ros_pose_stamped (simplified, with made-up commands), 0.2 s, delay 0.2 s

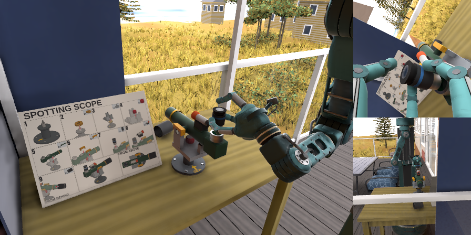R 306 118 286, 98 1 -19, -19 1 -98, 49, tips 0 -38 152, 25 15 153, -27 15 154. Base. Camera -143 572 589, 74 -49 -46, -53 -84 4
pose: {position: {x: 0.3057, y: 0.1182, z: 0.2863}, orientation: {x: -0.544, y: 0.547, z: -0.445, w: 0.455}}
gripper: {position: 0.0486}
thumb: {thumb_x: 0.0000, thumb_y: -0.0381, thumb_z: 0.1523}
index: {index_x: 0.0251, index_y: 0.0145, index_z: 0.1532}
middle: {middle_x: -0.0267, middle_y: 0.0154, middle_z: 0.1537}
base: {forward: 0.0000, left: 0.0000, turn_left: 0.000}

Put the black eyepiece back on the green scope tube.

pose: {position: {x: 0.3051, y: 0.1174, z: 0.2738}, orientation: {x: -0.546, y: 0.544, z: -0.448, w: 0.452}}
gripper: {position: 0.0339}
index: {index_x: 0.0165, index_y: 0.0097, index_z: 0.1501}
middle: {middle_x: -0.0179, middle_y: 0.0105, middle_z: 0.1508}
